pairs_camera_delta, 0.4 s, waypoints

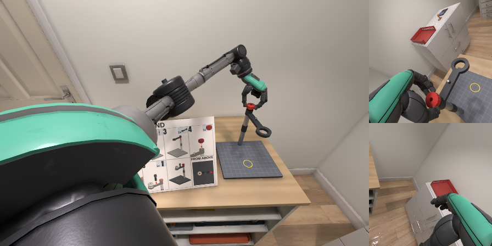R 478 204 36, 4 79 61, 78 -41 47, 96, tips 15 -12 123, 21 106 124, 4 106 125, -13 107 122, -28 104 102. L 294 -79 611, 4 79 61, -91 -23 36, 29, tips 16 -24 124, 24 -67 125, 6 -69 125, -10 -43 56, -22 -42 51. Base. Head 52 36. Camera 592, -4 -79 -61

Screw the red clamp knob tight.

R: position x=+0 y=+0 z=+0 | L: position x=-1 y=-2 z=+0 rotation rx=-1.3 ry=-34.4 rz=-25.7 grip=+6 thumb thumb_x=+0 thumb_y=+2 thumb_z=+0 index index_x=+0 index_y=-4 index_z=+0 middle middle_x=+0 middle_y=-3 middle_z=+0 ring ring_x=+1 ring_y=+1 ring_z=+0 little little_x=+0 little_y=+0 little_z=+0 | base forward=+0 left=+0 turn_left=+0.0
